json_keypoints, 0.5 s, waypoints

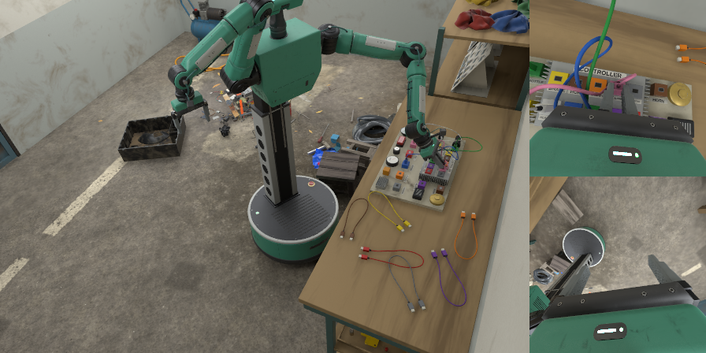R 260 -539 509, 0 0 -100, 0 -100 0, 110. L 707 395 83, 55 32 -77, 50 -87 0, 15. Base. Camera 1621 -906 1471, -66 31 -68, 52 85 -12
{"right": {"points": [260.5, -539.0, 629.2, 260.2, -473.9, 509.2, 260.3, -603.9, 509.1]}, "left": {"points": [640.2, 356.7, 175.2, 715.6, 379.8, 83.0, 698.1, 410.0, 82.9]}, "base": [0.0, 0.0, 0.000]}

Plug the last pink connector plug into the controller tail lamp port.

{"right": {"points": [261.9, -537.2, 629.8, 261.6, -472.2, 509.8, 261.7, -602.2, 509.8]}, "left": {"points": [641.9, 358.6, 176.7, 719.6, 374.4, 83.3, 694.7, 417.5, 83.2]}, "base": [0.1, 0.0, 0.000]}
